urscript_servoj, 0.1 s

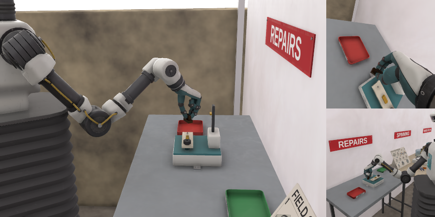R joints 34 1 96 0 -91 0, 581 -233 127, 0 0 -100, 100 0 0, 7, tips 15 35 124, 24 58 125, 6 57 125, -10 43 56, -22 42 51. Torso joints 352. Base. Camera -153 -1356 591, 46 83 -31, 87 -49 -2
servoj([0.5913, 0.0115, 1.6810, 0.0082, -1.5926, 0.0036])
rq_move(236)
set_thumb([0.015, 0.035, 0.124])
set_index([0.024, 0.058, 0.125])
set_middle([0.006, 0.057, 0.125])
set_ring([-0.010, 0.043, 0.056])
set_little([-0.022, 0.042, 0.051])
set_torso([0.352])
set_base([0.000, 0.000, 0.0000])

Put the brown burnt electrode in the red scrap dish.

servoj([0.6917, -0.0940, 1.5047, -0.0380, -1.5169, -0.0750])
rq_move(255)
set_thumb([0.016, 0.051, 0.119])
set_index([0.022, 0.051, 0.122])
set_middle([0.006, 0.048, 0.122])
set_little([-0.021, 0.041, 0.051])
set_base([0.000, 0.000, 0.0001])
